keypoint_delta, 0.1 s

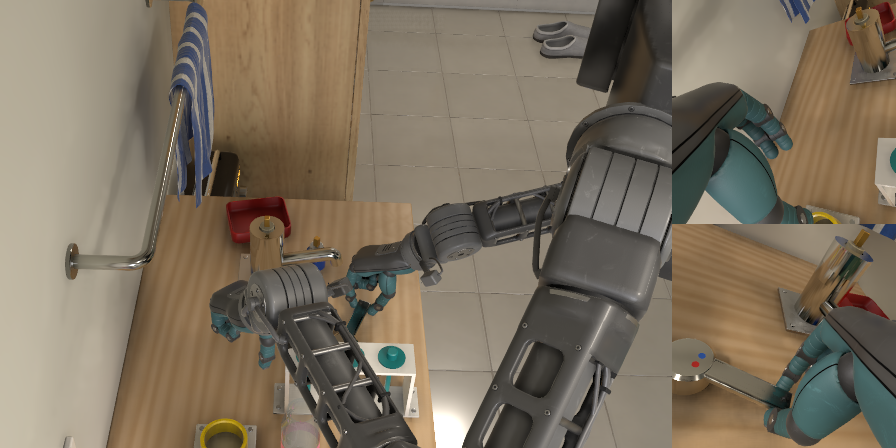R 107 1127 1009, -12 99 -10, -91 -7 40, 7, tips 16 31 124, 16 63 125, 7 45 63, -10 43 56. L -66 950 774, 0 100 0, 62 0 -79, 56, tips 15 -12 125, 23 -82 126, 6 -82 125, -10 -40 66. Base. Camera 1155, 4 68 73, 100 -5 0

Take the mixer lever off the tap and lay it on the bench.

R500499500493500503507502497t500503499i500497499m500500500r500500500 L500500500497500503503500496t500500500i501500500m500500500r500500500 B500500500
